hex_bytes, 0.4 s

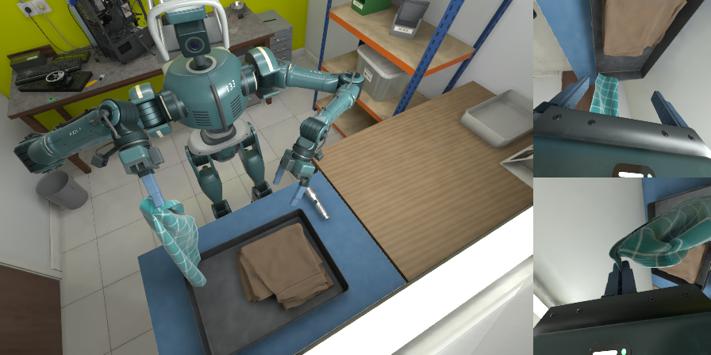R -266 490 261, 36 59 -73, -26 81 52, 3. L 27 686 391, -39 77 -50, 41 -34 -84, 110. Base. Camera 1021, -4 84 54, 100 4 0

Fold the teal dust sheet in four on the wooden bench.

800800800800800800FB4800800800800800800000800800800
